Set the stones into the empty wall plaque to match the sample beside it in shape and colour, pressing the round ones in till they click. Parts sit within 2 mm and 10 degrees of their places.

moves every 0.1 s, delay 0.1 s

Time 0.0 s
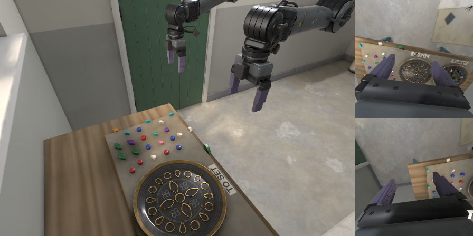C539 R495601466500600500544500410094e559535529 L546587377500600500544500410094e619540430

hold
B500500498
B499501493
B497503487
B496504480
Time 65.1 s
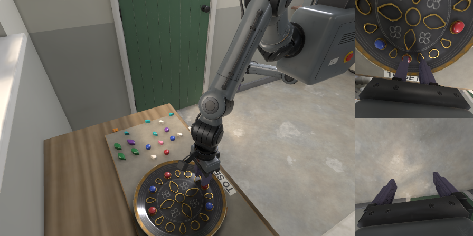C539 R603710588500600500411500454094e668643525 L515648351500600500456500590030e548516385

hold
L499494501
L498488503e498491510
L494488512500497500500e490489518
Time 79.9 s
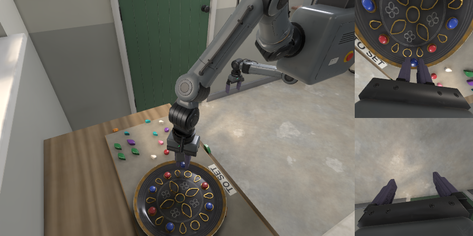C539 R604710588500600500411500454094e668643525 L501643361500600500405500532020e548516386

L506507495
hold
hold
hold
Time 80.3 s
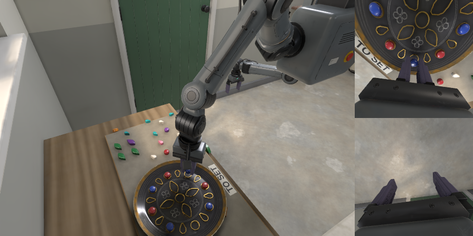C539 R604710588500600500411500454094e668643525 L504646358500600500405500532020e548517384

hold
L500505500500500500490
L500510500500500500490
L500510500500500500490
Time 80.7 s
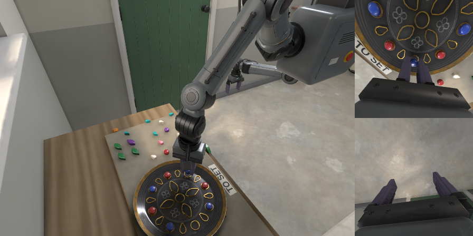C539 R604710588500600500411500454094e668643525 L504647358500600500405500532020e548518384

L500507500
L500506500
L500505499
hold
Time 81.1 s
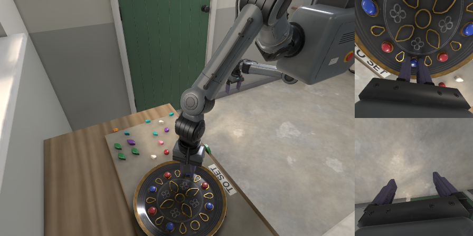C539 R604710588500600500411500454094e668643525 L504650358500600500405500532019e546520383

L500503500
hold
hold
L500500500
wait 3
L500500500500500500511
hold
hold
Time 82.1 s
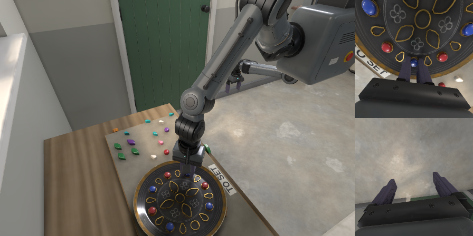C539 R604710588500600500411500454094e668643525 L504650358500600500405500532019e546520383

hold
hold
hold
L500499500
L500495500
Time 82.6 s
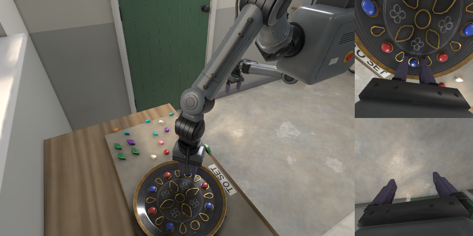C539 R604710588500600500411500454094e668643525 L504650358500600500405500532030e546520383

L498492501
L494492502
L490495504
L490499504
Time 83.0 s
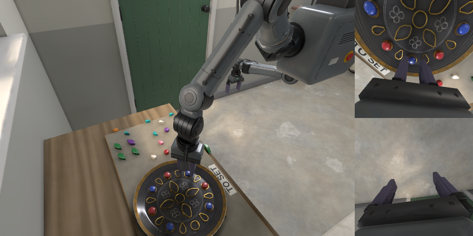C539 R604710588500600500411500454094e668643525 L502647358500600500405500532030e547518384

L493504503
L496507501
L498508500
L500509500
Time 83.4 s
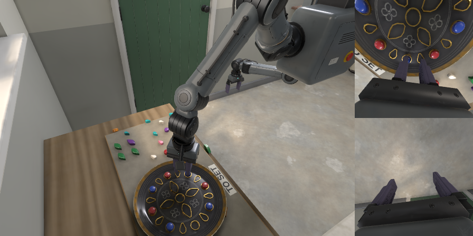C539 R603710588500600500411500454094e668643525 L500649359500600500405500532031e545520384

hold
L500502499
L500497500
L500496499
